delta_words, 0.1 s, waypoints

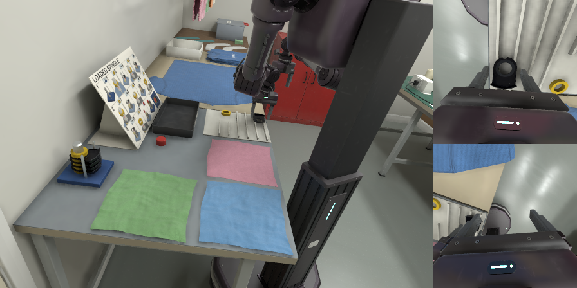R 378 459 1312, 0 100 0, 91 0 42, 110. L 284 562 1149, 0 100 0, -100 0 3, 70. Base. Camera 606, 7 55 84, 99 -12 0

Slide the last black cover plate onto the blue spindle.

R up 1 tipaway 0 L down 22 tipaway 0 B500500500
